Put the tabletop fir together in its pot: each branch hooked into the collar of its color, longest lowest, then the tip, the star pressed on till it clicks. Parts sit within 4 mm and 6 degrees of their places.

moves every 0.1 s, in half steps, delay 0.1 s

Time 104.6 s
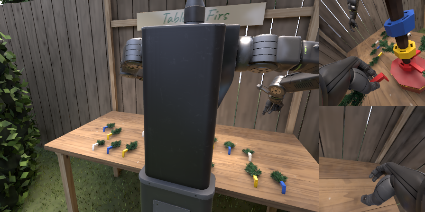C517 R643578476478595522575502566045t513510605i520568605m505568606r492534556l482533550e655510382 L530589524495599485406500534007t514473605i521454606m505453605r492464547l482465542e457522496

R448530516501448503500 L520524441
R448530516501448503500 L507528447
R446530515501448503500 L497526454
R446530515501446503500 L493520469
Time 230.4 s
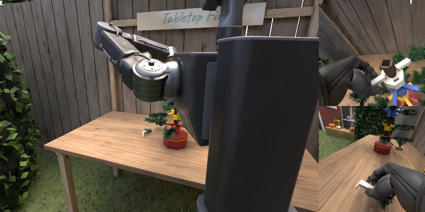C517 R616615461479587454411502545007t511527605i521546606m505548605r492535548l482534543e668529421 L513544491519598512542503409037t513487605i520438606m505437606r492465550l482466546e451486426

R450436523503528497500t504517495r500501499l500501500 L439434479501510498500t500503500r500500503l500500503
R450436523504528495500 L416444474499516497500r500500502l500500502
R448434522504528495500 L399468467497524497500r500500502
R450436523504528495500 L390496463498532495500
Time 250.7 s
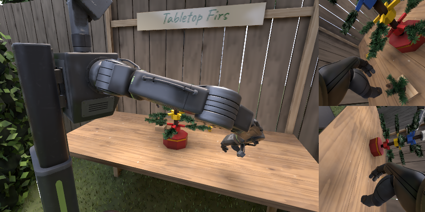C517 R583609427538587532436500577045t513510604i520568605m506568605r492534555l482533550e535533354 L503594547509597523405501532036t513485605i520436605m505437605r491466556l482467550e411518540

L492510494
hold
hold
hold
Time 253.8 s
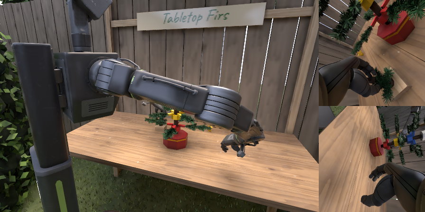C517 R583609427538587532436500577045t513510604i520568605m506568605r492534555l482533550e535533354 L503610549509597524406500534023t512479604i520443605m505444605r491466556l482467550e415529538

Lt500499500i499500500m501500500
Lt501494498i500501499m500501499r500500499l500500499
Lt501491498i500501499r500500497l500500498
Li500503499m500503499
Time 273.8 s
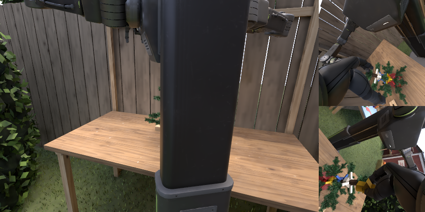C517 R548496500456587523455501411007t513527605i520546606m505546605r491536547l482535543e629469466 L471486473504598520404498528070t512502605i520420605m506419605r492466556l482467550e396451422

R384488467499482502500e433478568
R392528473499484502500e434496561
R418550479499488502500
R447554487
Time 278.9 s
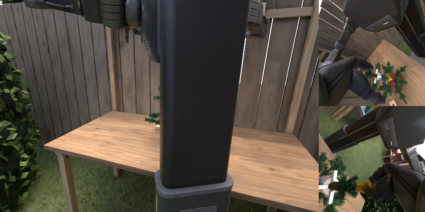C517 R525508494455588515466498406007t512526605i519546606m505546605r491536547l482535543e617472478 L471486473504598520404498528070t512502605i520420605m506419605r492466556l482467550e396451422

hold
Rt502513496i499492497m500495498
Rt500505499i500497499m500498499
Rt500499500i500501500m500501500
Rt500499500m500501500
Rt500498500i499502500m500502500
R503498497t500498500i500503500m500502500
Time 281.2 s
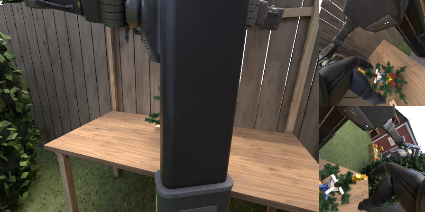C517 R538492505476595518416489448070t512498604i520581606m505580605r492534555l482533550e626463470 L471486473504598521404498528070t512502605i520420605m506419605r492466556l482467550e396451422

R518512551486548492500
R518514551486550492500
R519516553484550491500
R519518553486550492500
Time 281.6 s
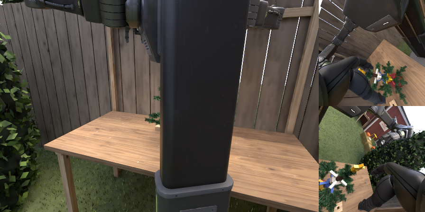C517 R540494513483597515405489469070t512498604i520581606m505580605r492534555l482533550e626463470 L471486473504598520404498528070t512502605i520420605m506419605r492466556l482467550e396451422

R519520553486548492500
R517524553486548492500e490490509
R517524553486548492500
R517524553486550492500
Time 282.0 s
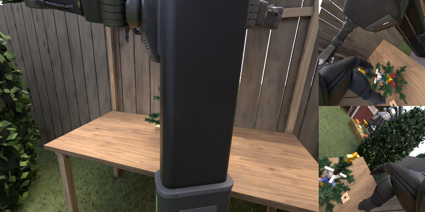C517 R543498521491599510400492496070t512498604i520581606m505580605r492534555l482533550e625462471 L471486473504598521404498528070t512502605i520420605m506419605r492466556l482467550e396451422

R518524551486550492500
R517524548486548492500
R514520540488542493500
R511516531490534494500
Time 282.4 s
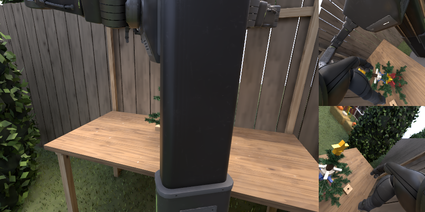C517 R546502529497600503403497522070t512498604i520581606m505580605r492534555l482533550e623461472 L471486473504598521404498528070t512502605i520420605m506419605r492466556l482467550e396451422

R508508518
hold
hold
hold
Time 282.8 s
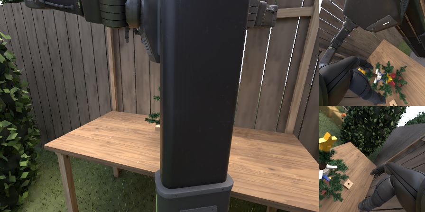C517 R547503532500600500406500534070t512498604i520581606m505580605r492534555l482533550e622461473 L471486473504598520404498528070t512502605i520420605m506419605r492466556l482467550e396451422

hold
hold
hold
hold
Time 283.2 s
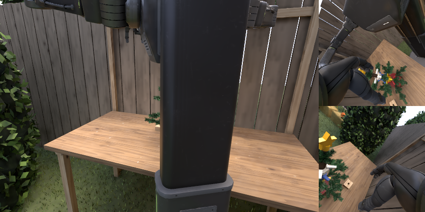C517 R547503532500600500406500534070t512498604i520581606m505580605r492534555l482533550e622461473 L471486473504598520404498528070t512502605i520420605m506419605r492466556l482467550e396451422

hold
hold
hold
hold
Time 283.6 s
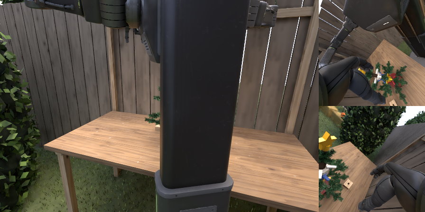C517 R547503533500600500406500534070t512498604i520581606m505580605r492534555l482533550e622461473 L471486473504598520404498528070t512502605i520420605m506419605r492466556l482467550e396451422

done
